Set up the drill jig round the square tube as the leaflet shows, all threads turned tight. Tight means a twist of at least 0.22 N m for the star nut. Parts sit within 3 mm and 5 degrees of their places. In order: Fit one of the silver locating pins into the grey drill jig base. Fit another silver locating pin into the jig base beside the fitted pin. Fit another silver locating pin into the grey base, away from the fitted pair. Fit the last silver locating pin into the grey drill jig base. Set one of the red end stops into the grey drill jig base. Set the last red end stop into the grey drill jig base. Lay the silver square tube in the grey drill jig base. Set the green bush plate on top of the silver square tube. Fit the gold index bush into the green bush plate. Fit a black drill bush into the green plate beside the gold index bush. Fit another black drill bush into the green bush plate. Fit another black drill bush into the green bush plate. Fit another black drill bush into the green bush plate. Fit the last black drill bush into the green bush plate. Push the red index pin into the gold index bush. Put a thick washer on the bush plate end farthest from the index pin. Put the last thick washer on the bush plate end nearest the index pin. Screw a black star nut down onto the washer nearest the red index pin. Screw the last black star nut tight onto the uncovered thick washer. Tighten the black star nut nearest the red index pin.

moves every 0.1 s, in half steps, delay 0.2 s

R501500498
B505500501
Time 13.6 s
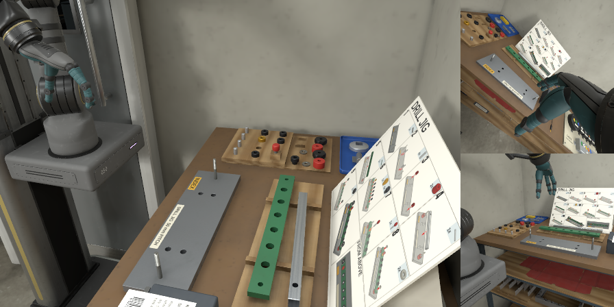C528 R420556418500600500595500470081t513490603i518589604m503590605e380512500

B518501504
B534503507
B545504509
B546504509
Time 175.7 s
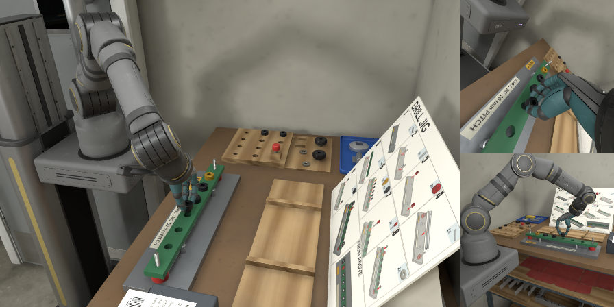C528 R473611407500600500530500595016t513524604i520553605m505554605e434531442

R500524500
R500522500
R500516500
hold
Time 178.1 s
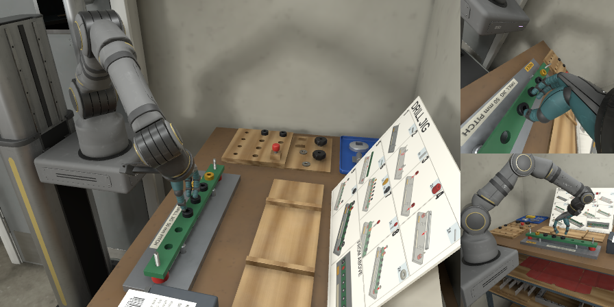C528 R474609410502600501526499596033t513517604i520562605m505562605e433531443

R560488631502472501500
R560496634502472501500
R561502635502470501500
R560504637500470500500
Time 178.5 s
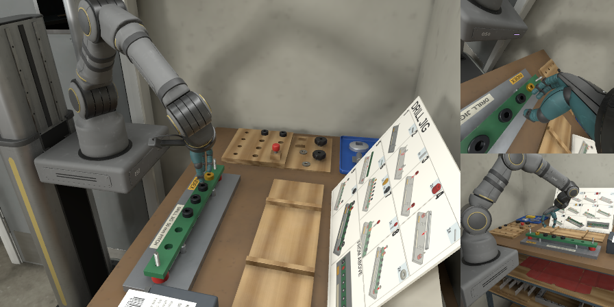C528 R483605428501600501513499599033t513517604i520562605m505562605e434525452

R560504637500472500500
R560504637500472500500
R560504637500472500500
R561504635500472500500
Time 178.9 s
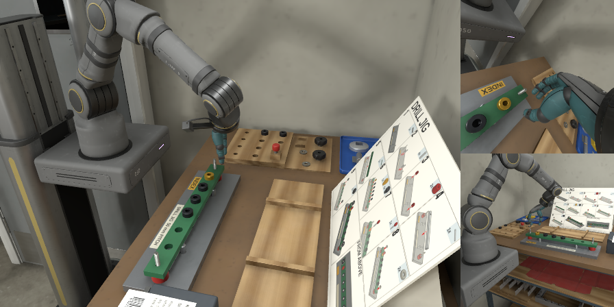C528 R493606450501600501497499600033t513517604i520562605m505562605e437523458

R561504635500472500500
R561504635500472500500
R560504637500472500500e552526541
R560504637500472500500
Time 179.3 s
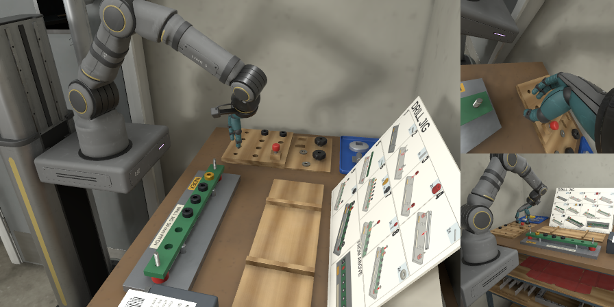C528 R502606471500600500481500598033t513517604i520562605m505562605e442524463

R560504637500472500500
R560506634501472498500
R560508634501472498500
R558512633501472498500
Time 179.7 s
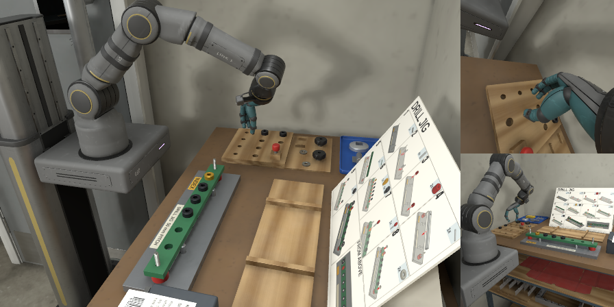C528 R512607492499600500466500594033t513517604i520562605m505562605e451529470

R556516626500474500500
R547528606500476500500
R531542573501482498500
R518550542500488497500
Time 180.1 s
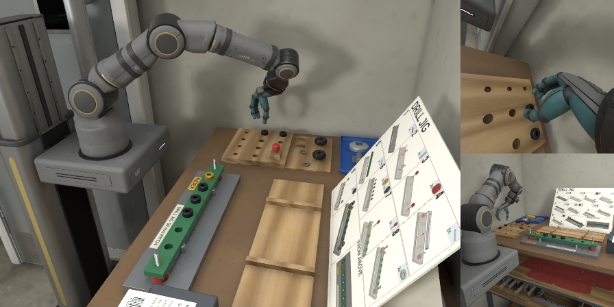C528 R521609513499600500453500588033t513517604i520562605m505562605e461539478

R508544519
R503532505
R502518501500498500500
hold
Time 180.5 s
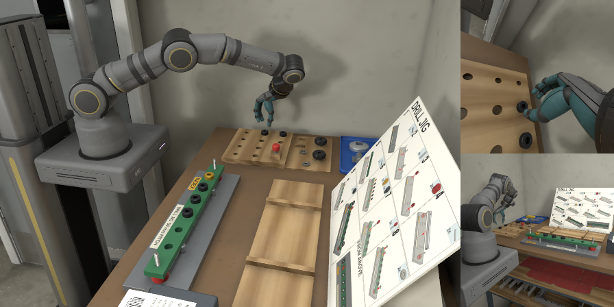C528 R524616520500600500447500585033t513517604i520562605m505562605e467549483

hold
hold
hold
hold
hold
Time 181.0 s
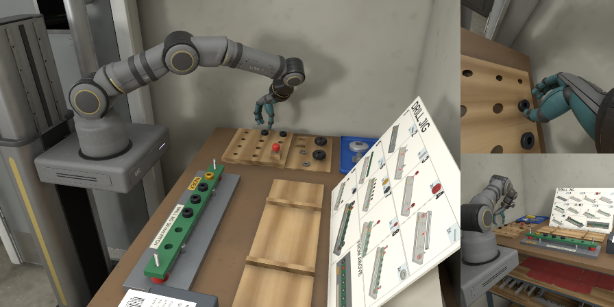C528 R524618521500600500446500584033t513517604i520562605m505562605e468551484

R498498496
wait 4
R498508499
R498518499
R500528497
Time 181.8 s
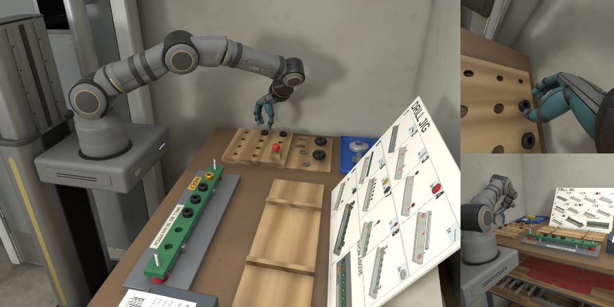C528 R524618520500600500446500584033t513517604i520562605m505562605e467551484

R501530498
R501526498
R500518500
R498512499
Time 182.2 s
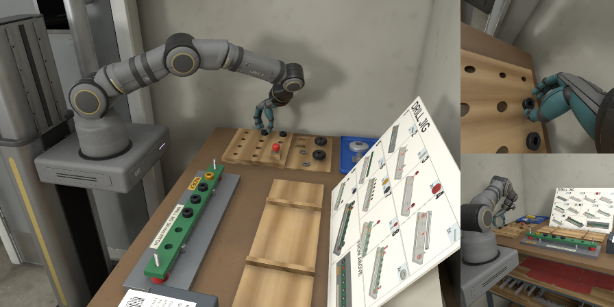C528 R524622520500600500446500584033t513517604i520562605m505562605e468552484

hold
hold
hold
hold
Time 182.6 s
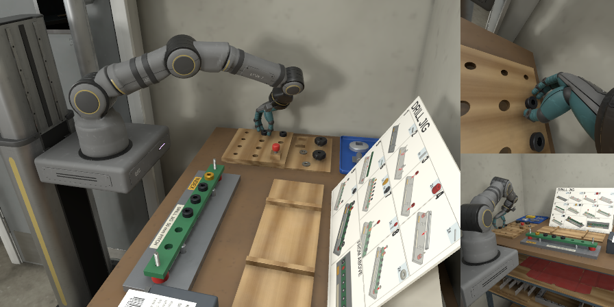C528 R524624520500600500446500584033t513517604i520562605m505562605e469553484

Rt500505500i500496500m500495500
hold
Ri500496500m500495500
Rt500504500i500496500m500495500
Ri500496500m500495500
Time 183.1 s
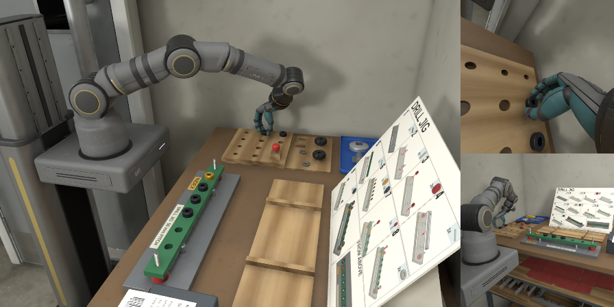C528 R524624520500600500446500584025t513521604i520559605m505558605e469553484

Rt500504500i500496500m500495500
Rt500499500i500496500m500499499
Ri500495500m500500499
Rt500506499i499498500m500496499
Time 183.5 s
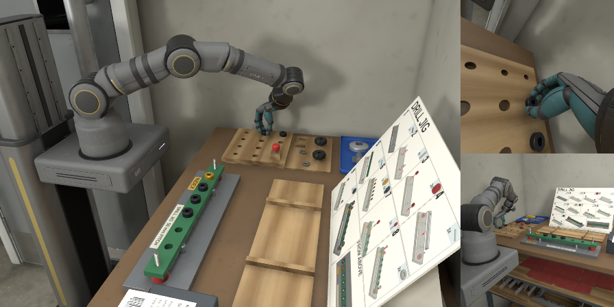C528 R524624520500600500446500584019t513523605i520555605m505554606e469553484

Rt501514497i499497499m500493498
Rt501511498i499499499m500495499
Rt501511497i499497498m500495498
R501490498t501511497i499496499m500494498
